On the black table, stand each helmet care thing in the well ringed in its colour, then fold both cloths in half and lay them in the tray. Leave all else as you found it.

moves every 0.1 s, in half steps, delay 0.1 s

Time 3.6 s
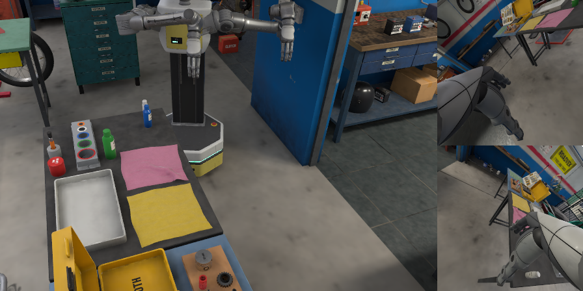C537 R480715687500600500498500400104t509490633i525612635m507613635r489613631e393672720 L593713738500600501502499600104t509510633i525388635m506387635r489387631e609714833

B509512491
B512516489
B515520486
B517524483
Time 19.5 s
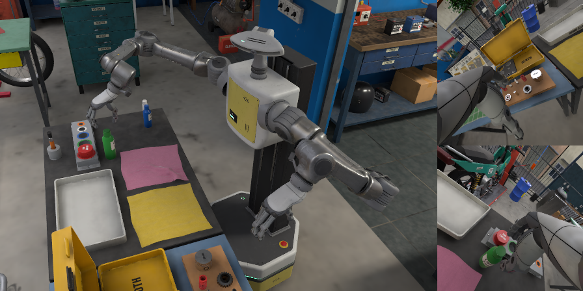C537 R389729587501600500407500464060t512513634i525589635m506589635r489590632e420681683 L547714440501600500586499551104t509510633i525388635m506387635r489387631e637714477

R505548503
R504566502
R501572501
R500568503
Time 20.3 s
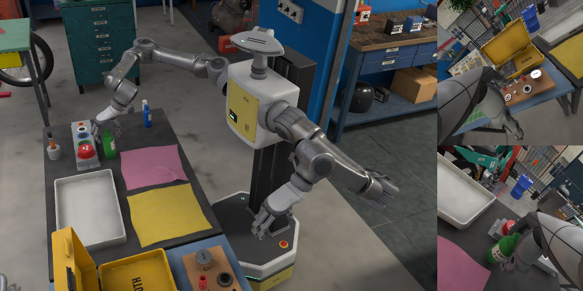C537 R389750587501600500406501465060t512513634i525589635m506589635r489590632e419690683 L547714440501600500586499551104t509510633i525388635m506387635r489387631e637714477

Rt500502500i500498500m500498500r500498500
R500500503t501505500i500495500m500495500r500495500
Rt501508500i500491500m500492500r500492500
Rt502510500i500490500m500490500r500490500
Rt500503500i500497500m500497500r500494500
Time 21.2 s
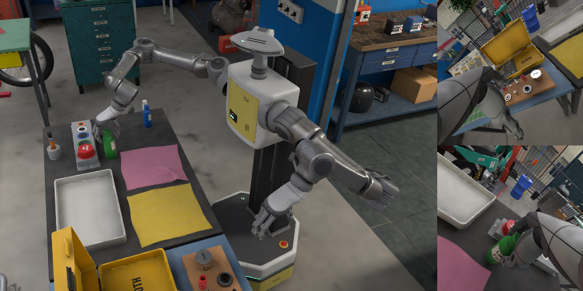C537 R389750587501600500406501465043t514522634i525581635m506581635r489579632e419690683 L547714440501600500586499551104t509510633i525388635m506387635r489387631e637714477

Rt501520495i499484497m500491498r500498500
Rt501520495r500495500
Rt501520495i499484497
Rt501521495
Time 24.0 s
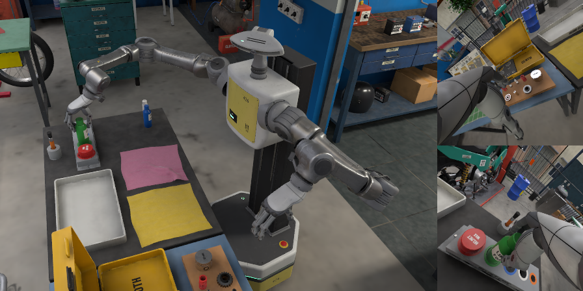C537 R358744598500600500407500464040t514523634i525580635m507579635r489574632e420690686 L547714440501600500586499551104t509510633i525388635m506387635r489387631e637714477

R501526501t501521495
Rt501521495
Rt501521495m500493499
Rt501521495
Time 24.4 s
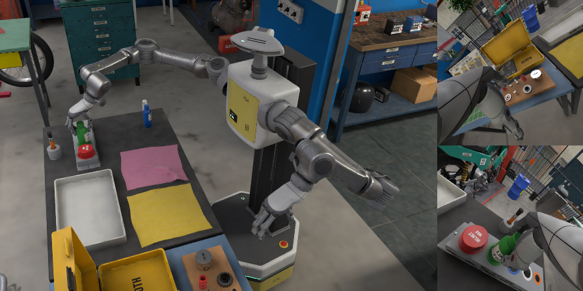C537 R358748598500600500407500464040t514523634i525580635m507579636r489574632e420692686 L547714440501600500586499551104t509510633i525388635m506387635r489387631e637714477

Rt501516497i498489498m500495499
Rt500506499i499496499m500498499
Rt500499500i500501500m500500499
Rm500501500r500501500
Ri500501500m500501500r500502500
Rt500499500i500501500m500501500r500502500
Rt500497500i500503500m500503500r500504500
Rt499493500i500507500m500507500r500508500
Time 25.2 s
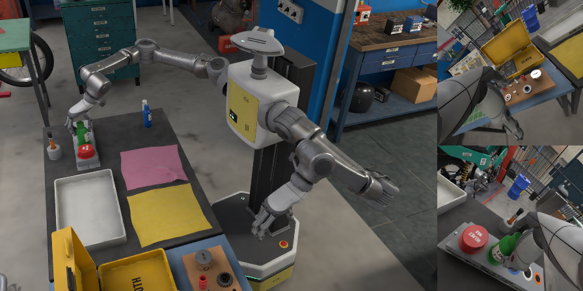C537 R358749598500600500407500464046t514520634i525583635m507582635r489577632e420692686 L547714440501600500586499551104t509510633i525388635m506387635r489387631e637714477

Rt499493500i500506500r500511500
Rt499496500i500503500r500509500
hold
hold
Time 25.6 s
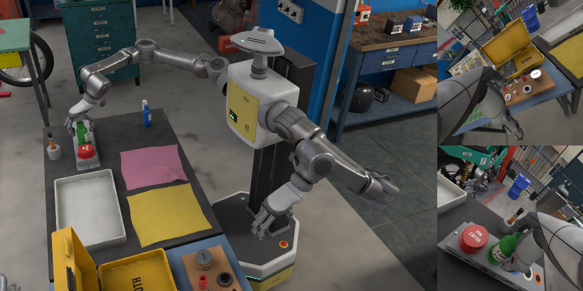C537 R358749598500600500407500464058t513514634i525588635m507588635r489588632e420692686 L547714440501600500586499551104t509510633i525388635m506387635r489387631e637714477

R501494501
R501474501
R503446503
R505418506
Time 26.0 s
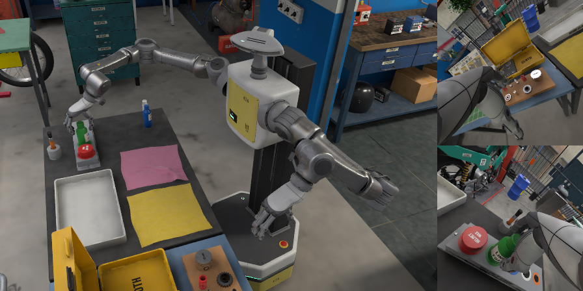C537 R358746598500600500407500464058t513514634i525588635m507588635r489588632e420692686 L547714440501600500586499551104t509510633i525388635m506387635r489387631e637714477

R512406513500502500500t501503500i499498500m500498500r500498500
R530430540501506501500t501506500i499495500m500495500r500495500
R551468570501508501500t501506500i500495500
R563498589500510500500i500495500m500495500r500495500
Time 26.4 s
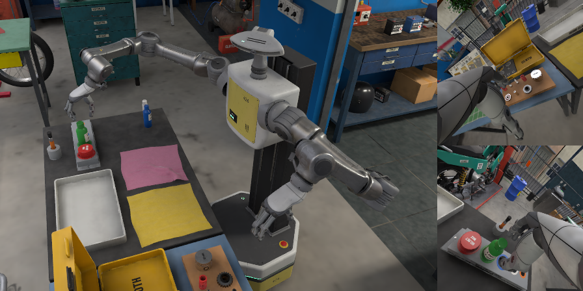C537 R364730605499600500405499468049t513519634i525584635m507584635r489584632e425683694 L547714440501600500586499551104t509510633i525388635m506387635r489387631e637714477

R565508592499512499500t501503500i500495500m500495500r500495500
R564514590500512500500i500498500m500499500
R564514590500512500500t501512498i500493499m500497499
R567514590500512500500t500501500i500499500m500499500
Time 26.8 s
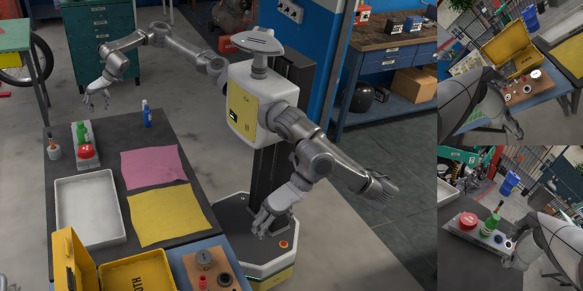C537 R377732624497600499403497476039t514524634i525579635m507580635r489579632e438677710 L547714441501600500586499551104t509510633i525388635m506387635r489387631e637714477

R568514592501512499500t500505500i500496500m500497500
R567514590501512499500t499495501i500502501m500500501
R567514590500512500500
R567514590500512500500i500502500
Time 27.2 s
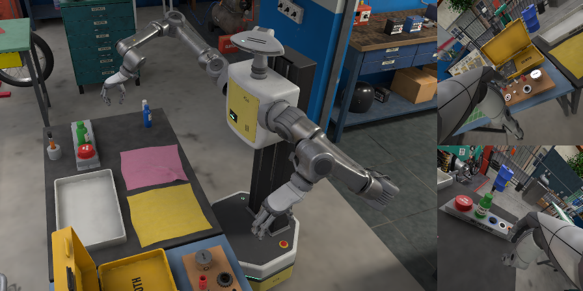C537 R391735642497600500401497484038t514524634i525578636m507579635r489579632e456668723 L547714441501600500586499551104t509510633i525388635m506387635r489387631e637714477

R567514590499512499500
R564512590499512499500e602450530
R564512590501512499500e602454525
R564512587501512499500e601458517
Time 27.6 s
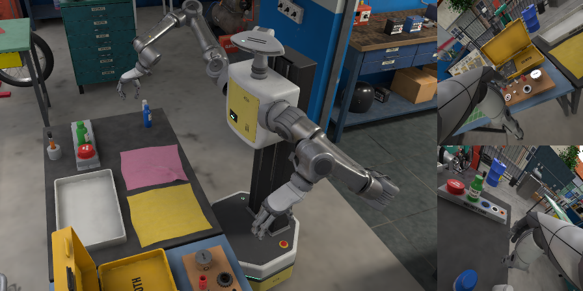C537 R405738660496600500400496493040t514523634i525579636m507579636r489579632e478657730 L547714441501600500586499551104t509510633i525388635m506387635r489387631e637714477

R563516583500510500500
R546524561500508500500
R529530539
R510522518
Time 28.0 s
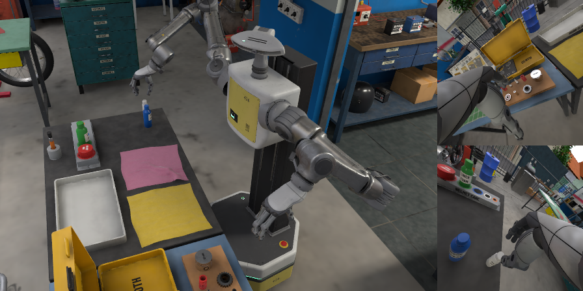C537 R415743673496600500400496498040t514523634i525579636m507579636r489579632e492651730 L548714441500600500586499551104t509510633i525388635m506387635r489387631e637714477

hold
hold
hold
R503516500500502500500
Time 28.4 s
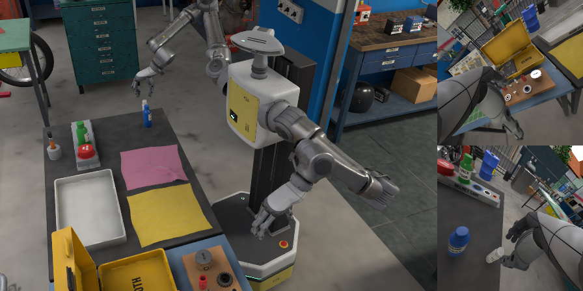C537 R415744674496600500400496498040t514523634i525579636m507579636r489579632e493651730 L547714441501600500586499551104t509510633i525388635m506387635r489387631e636714477

R503536500
R500550500
R501554501
R501548501
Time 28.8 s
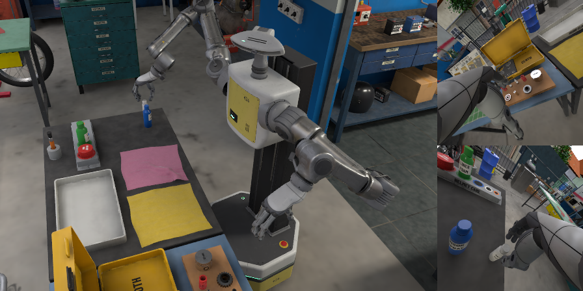C537 R415753674497600500400497499040t514523634i525579636m507579636r489579632e486654730 L547714441501600500586499551104t509510633i525388635m506387635r489387631e636714477

R501538501
R501520501
hold
hold
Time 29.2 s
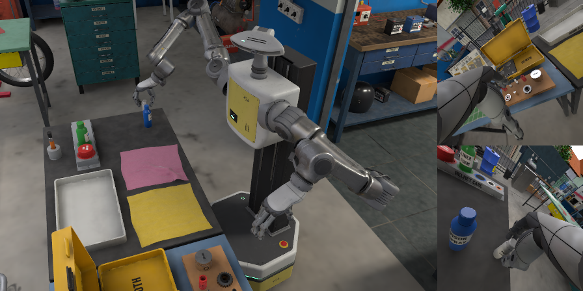C537 R415759674496600500400496499040t514523634i525579636m507579636r489579632e482656730 L547714441501600500586499551104t509510633i525388635m506387635r489387631e636714477

Rt500502500i500498500m500498500r500498500
Rt501505500i500494500m500494500r500494500
Rt501509500i500491500m500491500r500491500
Rt502510500i500490500m500490500r500489500
Rt502510500i500494500m500494500r500494500
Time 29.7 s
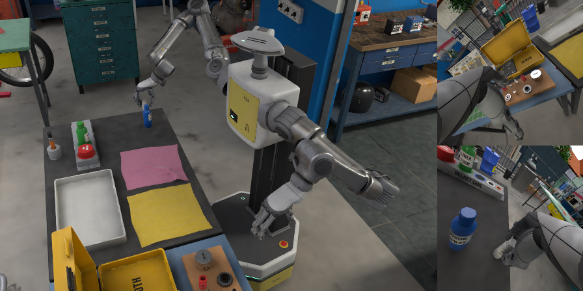C537 R415758674496600500400496499030t515527634i525573636m507573636r489573632e482656730 L547714441501600500586499551104t509510633i525388635m506387635r489387631e636714477

Rt500498500m500494500r500494500
Rt500503499i500496499m500498499r500495500
R501500501t501510497i499493498m500497498
Rt502517495i499493497
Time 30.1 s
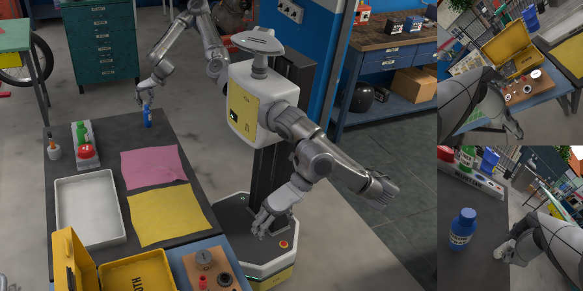C537 R415758674496600500400496499022t515530635i525568636m507567636r489564632e482656730 L547714440501600500586499551104t509510633i525388635m506387635r489387631e636714477

Rt501515496m500497499
Rt501515496i499490497m500495498r500499500
Rt501514496m500494498
Rt501515496
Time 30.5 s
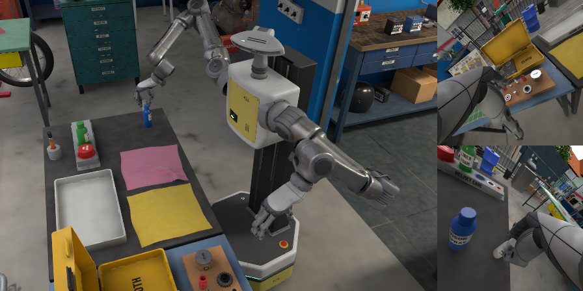C537 R415759674496600500400496499019t516533634i525568635m507568635r489562632e482656730 L547714441501600500586499551104t509510633i525388635m506387635r489387631e636714477

Rt501515496
Rt501516495
R501494501t501516495i498489497
R499476499t501516495
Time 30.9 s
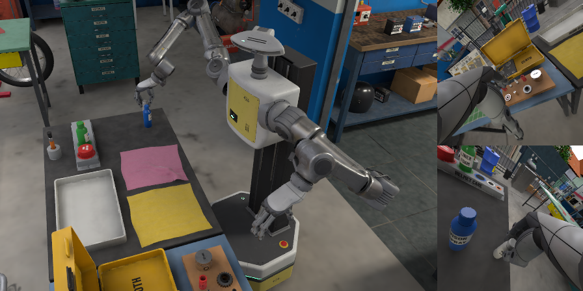C537 R415759674496600500400496499019t516533634i526568635m507568635r489562632e482656730 L547714441501600500586499551104t509510633i525388635m506387635r489387631e636714477

R491456492500498500500t501516495
R465454475500494500500t501516495
R436464455499490501500t501516495
R420480443497488500500t501516495
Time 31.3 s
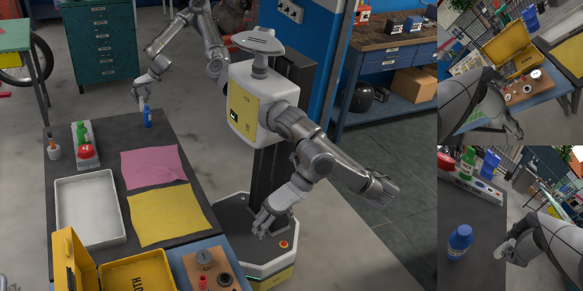C537 R410751670496600500400496497019t516533634i525568636m507568635r489562632e483654730 L548714441500600500586499551104t509510633i525388635m506387635r489387631e636714477

R414490440500486500500t501516495
R414492440500486500500t501516495
R416490441499488501500t501516495
R417490440499488501500t501516495
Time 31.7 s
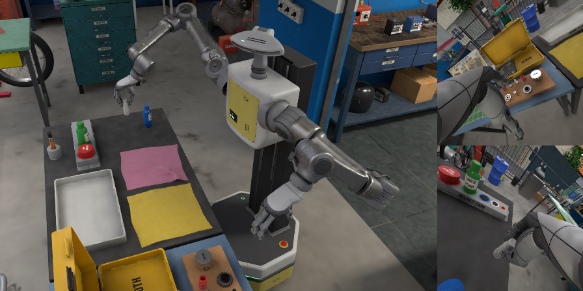C537 R389748656498600500401497486019t516533634i525568636m507568635r489562632e463665726 L547714441501600500586499551104t509510633i525388635m506387635r489387631e636714477

R417492440500486503500t501516495
R417492440500486503500t501516495
R416492441500488503500t501516495e429536453
R414490440500488503500t501516495e431534449
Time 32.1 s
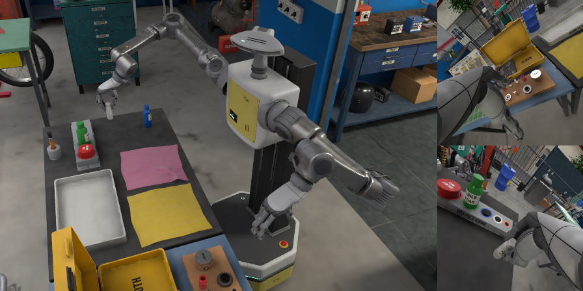C537 R374747645498600499403498478019t516533634i525568636m507568635r489562632e451673721 L547714441501600500586499551104t509510633i525388635m506387635r489387631e637714477

R416490438498488504500t501516495
R419494441499488501500t502516495
R421492444500488503500t502516495
R435492454500490503500t502516495
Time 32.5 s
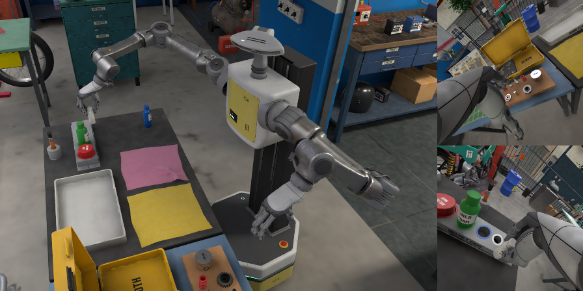C537 R354745631498600499405497468019t516533634i525568636m507568635r489562632e434683706 L547714441501600500586499551104t509510633i525388635m506387635r489387631e637714477

R452494467500492503500t502516495
R475496484t502516495
Rt502516495
Rt502516495
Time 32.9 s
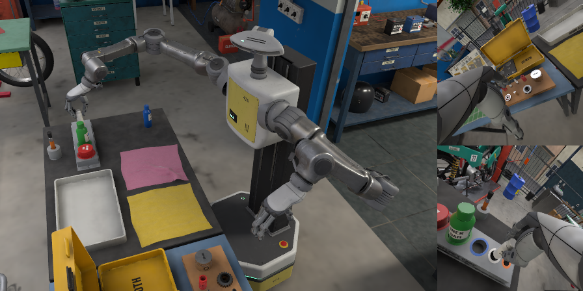C537 R347745626497600499407497465019t516533634i525568636m507568635r489562632e429685701 L547714440501600500586499551104t509510633i525388635m506387635r489387631e637714477

Rt502516495
R501502501499500501500t502516495
R499516501t502516495
R497530503t502516495
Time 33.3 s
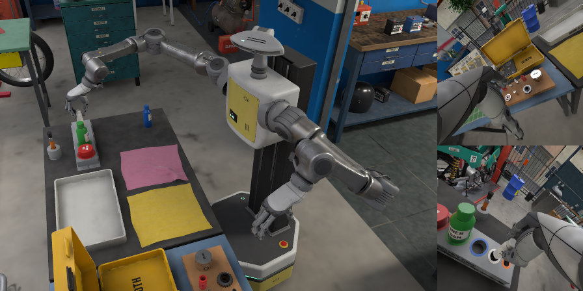C537 R347745626496600498407496465019t516533634i525568636m507568635r489562632e429685701 L547714441501600500586499551104t509510633i525388635m506387635r489387631e637714477

R500538503t502516495
R501536501t502516495
R501538501t502516495
R501540501t502516495
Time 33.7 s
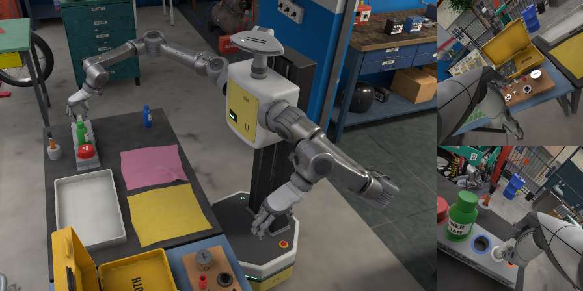C537 R347753626496600498407496465019t516533634i525568636m507568635r489562632e429688701 L547714441501600500586499551104t509510633i525388635m506387635r489387631e637714477

R501526501t502516495i498488496
R501508501t502516495
Rt502516495
Rt502516495
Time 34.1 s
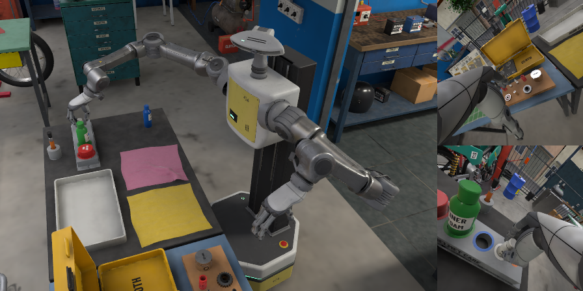C537 R347757626496600498407496465019t516533634i525568636m507568635r489562632e428690700 L547714441501600500586499551104t509510633i525388635m506387635r489387631e637714477

Rt501512497i499491498m500496499
Rt500504499i499497499m500499499
Rt500499500i500501500m500501500
Rr500501500
Ri500501500m500501500r500502500
Rt500499500i500501500m500501500r500502500
Rt500497500i500503500m500503500r500504500
Rt499493500i500508500m500508500r500508500
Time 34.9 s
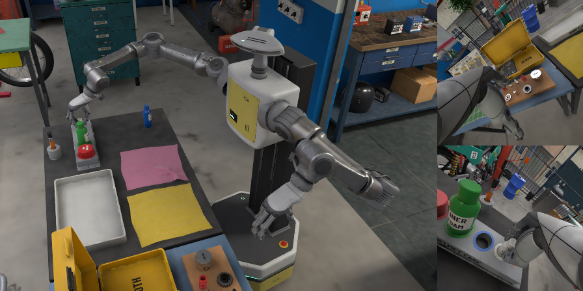C537 R347758626496600498407496465024t515530634i526571636m507570635r489564632e428690700 L547714441501600500586499551104t509510633i525388635m506387635r489387631e637714477

Rt499493500m500508500r500512500
Rt499496500m500505500
Rt500499500i499501500r500507500
hold
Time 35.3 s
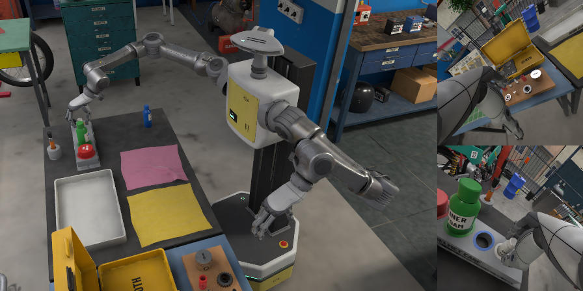C537 R347758626496600498407496465038t514524634i525578636m507578635r489576632e428690700 L547714441501600500586499551104t509510633i525388635m506387635r489387631e637714477

R501494501
R501474501
R504450502t500499500i500501500m500501500r500502500
R524434508t499495500i500505500m500505500r500505500
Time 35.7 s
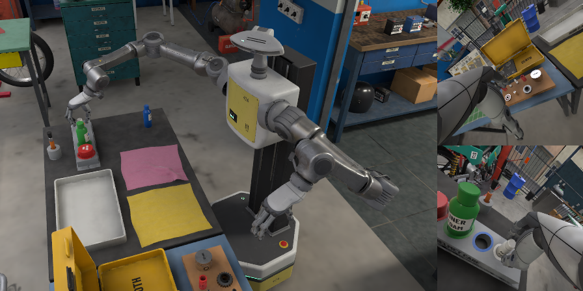C537 R347753626496600498407496465038t514524634i525578636m507578635r489579632e429689701 L547714441501600500586499551104t509510633i525388635m506387635r489387631e637714477

R549434516501500499500t499493500i500507500m500507500r500506500
R575454524
R593474530
R601486533500500497500
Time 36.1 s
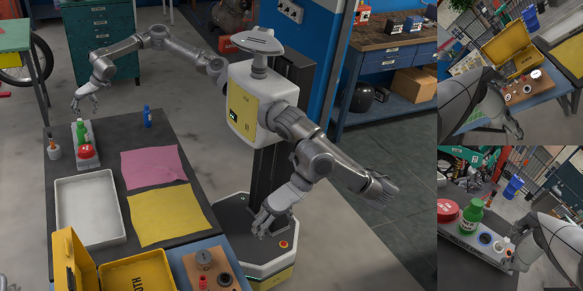C537 R361743630496600499407496465051t513517634i525584636m507585635r489584632e437681710 L547714441501600500586499551104t509510633i525388635m506387635r489387631e637714477

R604488533
R604488533
R604486533
R604486533502500496500
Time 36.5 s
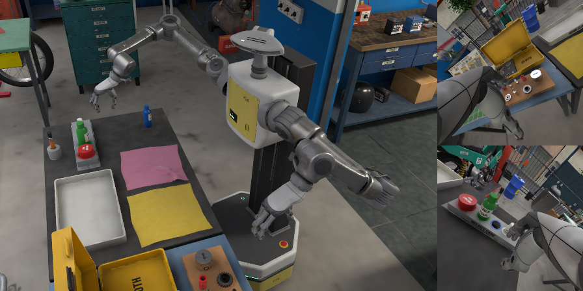C537 R382741637496600499406496465051t513517634i525584636m507585635r489584632e450672720 L547714441501600500586499551104t509510633i525388635m506387635r489387631e637714477

R604486533
R604488533
R604488533e579462532
R603488534499500496500
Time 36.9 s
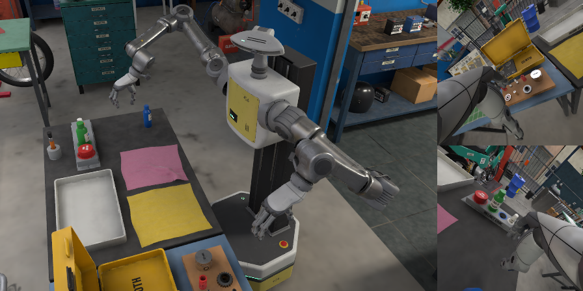C537 R400739642497600499406497465052t513517634i525585636m507585635r489584632e462665725 L547714441501600500586499551104t509510633i525388635m506387635r489387631e637714477

R599488533500500494500
R582490526
R561492518
R532496512
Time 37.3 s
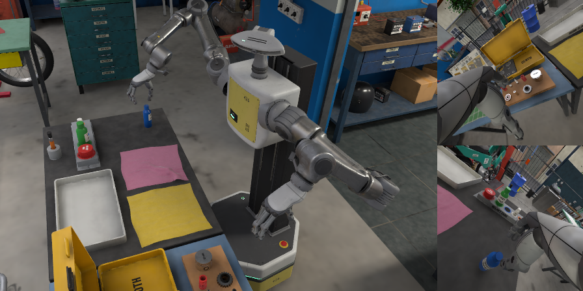C537 R420736648499600500406499465052t513517634i525585636m507585635r489584632e481657731 L548714441501600500586499551104t509510633i525388635m506387635r489387631e637714477

hold
R501500501
hold
R503502500
